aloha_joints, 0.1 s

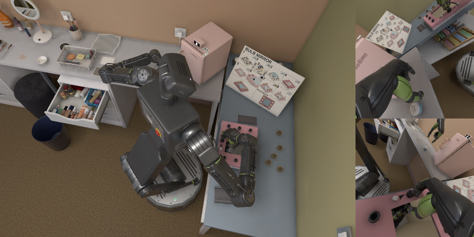R joints 16 58 -39 119 85 -62 -53, 302 -172 68, -1 5 -100, 0 100 5, 34, tips 15 22 124, 23 71 125, 6 71 125, -10 41 66, -21 39 59. L joints -52 49 43 136 79 -64 -28, 252 340 137, 0 0 -100, -78 63 0, 37, tips 15 -12 124, 15 -82 125, 6 -44 74, -9 -41 66, -21 -39 60. Torso joints 443. Base. Camera -281 -530 1441, 27 41 -87, 84 -55 0
[-0.900, 0.861, 0.751, 2.371, 1.382, -1.111, -0.495, 0.38, 0.015, -0.012, 0.124, 0.015, -0.082, 0.125, 0.006, -0.044, 0.074, -0.009, -0.041, 0.066, -0.021, -0.039, 0.060, 0.277, 1.021, -0.689, 2.082, 1.487, -1.090, -0.925, 0.35, 0.015, 0.022, 0.124, 0.023, 0.071, 0.125, 0.006, 0.071, 0.125, -0.010, 0.041, 0.066, -0.021, 0.039, 0.059, 0.443, 0.000, 0.000, 0.000]

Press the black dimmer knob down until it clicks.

[-0.898, 0.865, 0.750, 2.372, 1.381, -1.112, -0.490, 0.38, 0.015, -0.012, 0.124, 0.015, -0.082, 0.125, 0.006, -0.044, 0.074, -0.010, -0.041, 0.066, -0.021, -0.039, 0.059, 0.268, 1.010, -0.710, 2.051, 1.457, -1.093, -0.934, 0.34, 0.015, 0.023, 0.124, 0.023, 0.070, 0.125, 0.006, 0.071, 0.125, -0.010, 0.041, 0.066, -0.021, 0.039, 0.059, 0.443, 0.000, 0.000, 0.000]
